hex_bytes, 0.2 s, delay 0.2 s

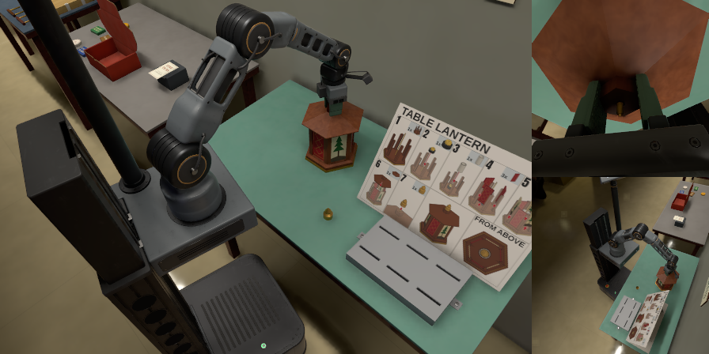R 129 769 959, 1 100 0, 21 0 -98, 35. Base. Camera 1754, -8 74 66, 99 11 0

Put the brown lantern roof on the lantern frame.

80080080080080080076F800800800
